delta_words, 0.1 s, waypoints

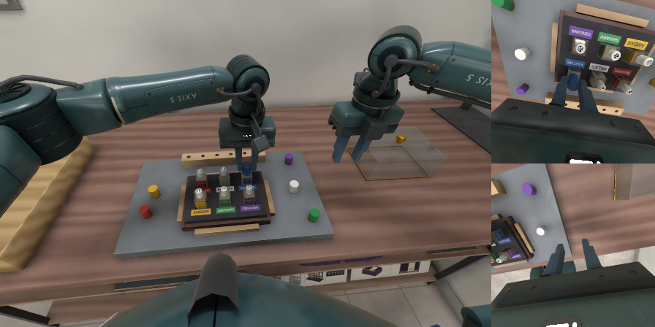R 219 319 340, 0 100 0, 100 0 10, 34. L 3 364 355, 0 100 1, -100 0 -4, 22. Base. Camera 476, 0 71 70, 100 0 0

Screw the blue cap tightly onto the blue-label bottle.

R up 1 tipaway 0 L left 1 down 1 cw 41 tipleft 1 close 22 B500500500
